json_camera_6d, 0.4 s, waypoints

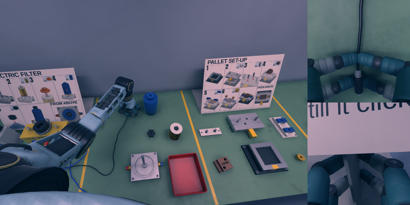R 732 400 136, 98 18 -12, -19 98 -11, 0, tips 19 -9 130, 19 4 131, -19 7 131, -19 -5 131. L -141 66 799, -2 68 73, -97 -19 15, 0, tips 19 5 110, 19 -7 110, -19 -13 107, -19 12 107. Base. Camera 663, 0 -62 -79
{"right": {"position": [0.732, 0.400, 0.136], "rotation": [-0.094, -0.126, -0.988, -0.188, 0.976, -0.106], "gripper": 0.000, "thumb": [0.019, -0.009, 0.130], "index": [0.019, 0.004, 0.131], "middle": [-0.019, 0.007, 0.131], "ring": [-0.019, -0.005, 0.131]}, "left": {"position": [-0.141, 0.066, 0.799], "rotation": [-0.239, 0.710, -0.662, -0.971, -0.189, 0.148], "gripper": 0.000, "thumb": [0.019, 0.005, 0.110], "index": [0.019, -0.007, 0.110], "middle": [-0.019, -0.013, 0.107], "ring": [-0.019, 0.012, 0.107]}, "base": [0.000, 0.000, 0.000]}

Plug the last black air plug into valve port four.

{"right": {"position": [0.731, 0.399, 0.135], "rotation": [-0.101, -0.119, -0.988, -0.184, 0.978, -0.099], "gripper": 0.000, "thumb": [0.019, 0.015, 0.117], "index": [0.018, -0.022, 0.114], "middle": [-0.019, -0.026, 0.107], "ring": [-0.020, 0.024, 0.110]}, "left": {"position": [-0.176, 0.087, 0.729], "rotation": [-0.225, 0.747, -0.626, -0.974, -0.186, 0.128], "gripper": 0.000, "thumb": [0.019, -0.002, 0.105], "index": [0.019, 0.003, 0.103], "middle": [-0.019, -0.007, 0.104], "ring": [-0.019, 0.007, 0.104]}, "base": [0.000, 0.000, 0.000]}
